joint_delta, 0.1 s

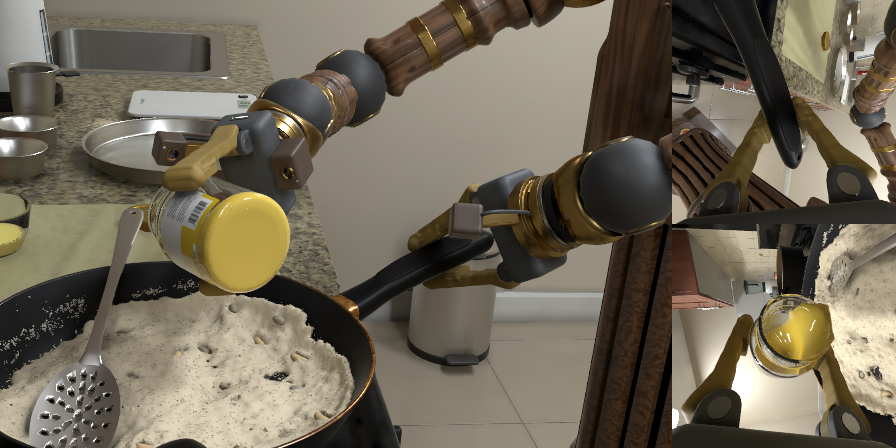R joints 44 40 137 89 31 22 -51, 692 -220 162, 91 37 -17, -25 17 -95, 73. L joints 96 6 58 81 -7 -22 5, 457 -160 88, -10 -82 -57, -4 -57 82, 18. Torso joints 482. Camera 1146 225 415, -76 -55 -36, -61 79 7

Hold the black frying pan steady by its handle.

R500500500501500500501490 L506496494500500500505482
